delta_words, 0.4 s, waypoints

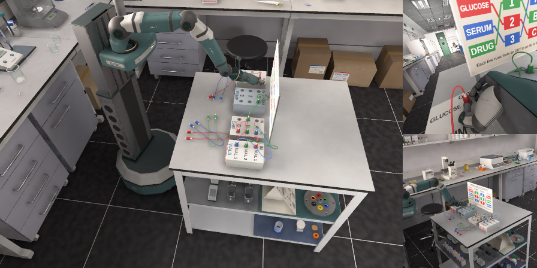R 300 1097 1349, 62 56 54, 66 0 -75, 9, tips 18 29 106, 18 65 108, 6 42 76. Base. Camera 1173, -4 76 65, 100 5 0

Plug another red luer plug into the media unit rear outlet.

R left 2 tipaway 0 open 26t497483505i498516504m500503505 B500500500
